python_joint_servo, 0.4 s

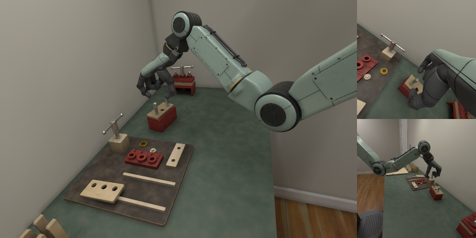R joints 27 36 90 15 -92 -22, 704 -246 981, -1 -1 -100, 100 -1 -1, 34, tips 20 20 135, 21 93 136, 8 52 88, -13 49 78. Torso joints 639. Base. Camera 398 342 1302, 31 -78 -54, -94 -32 -9
arm.servo_j([0.478, 0.623, 1.565, 0.261, -1.606, -0.381])
arm.gripper.move(0.034)
arm.move_thumb(0.020, 0.020, 0.135)
arm.move_index(0.021, 0.093, 0.136)
arm.move_middle(0.008, 0.052, 0.088)
arm.move_ring(-0.013, 0.049, 0.078)
torso.move(0.639)
base.move(0.000, 0.000, 0.000)

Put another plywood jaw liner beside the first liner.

arm.servo_j([0.448, 0.610, 1.677, 0.418, -1.798, -0.543])
arm.gripper.move(0.035)
arm.move_thumb(0.020, 0.020, 0.134)
arm.move_index(0.021, 0.092, 0.136)
arm.move_middle(0.008, 0.052, 0.089)
arm.move_ring(-0.013, 0.049, 0.079)
